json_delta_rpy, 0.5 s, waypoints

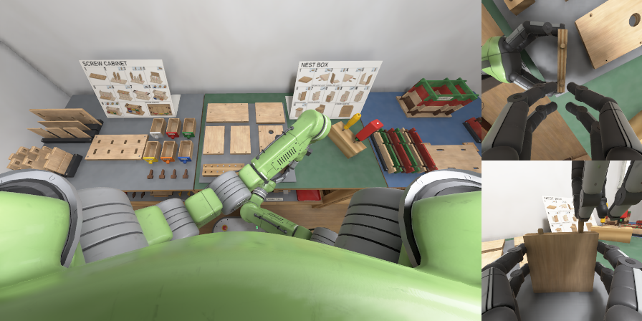R 403 -167 82, 87 -49 0, -49 -87 -1, 102, tips 18 -59 147, 18 59 147, -18 59 147, -18 -59 147. L 386 -214 155, 3 -2 -100, 87 -49 3, 14, tips 18 15 147, 18 -15 147, -18 -15 147, -18 15 147. Base. Head 0 65. Camera 92 -2 787, 42 0 -91, 0 -100 0

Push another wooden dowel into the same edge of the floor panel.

{"right": {"position": {"x": 0.1, "y": 0.0, "z": 0.1}, "rotation": {"roll": -0.1, "pitch": -0.2, "yaw": -0.4}, "grip": 0.69, "thumb": {"thumb_x": 0.1, "thumb_y": 47.6, "thumb_z": -6.2}, "index": {"index_x": 0.0, "index_y": -67.1, "index_z": -17.0}, "middle": {"middle_x": 0.0, "middle_y": -69.2, "middle_z": -18.2}, "ring": {"ring_x": 0.0, "ring_y": 72.9, "ring_z": -20.1}}, "left": {"position": {"x": 0.1, "y": -0.2, "z": 10.6}, "rotation": {"roll": 1.0, "pitch": 1.4, "yaw": 0.0}, "thumb": {"thumb_x": 0.0, "thumb_y": -0.4, "thumb_z": -0.1}, "index": {"index_x": 0.0, "index_y": -0.1, "index_z": 0.0}, "middle": {"middle_x": 0.0, "middle_y": 0.7, "middle_z": -0.9}, "ring": {"ring_x": 0.0, "ring_y": -0.7, "ring_z": -0.8}}, "base": {"forward": 0.1, "left": 0.2, "turn_left": 0.0}}
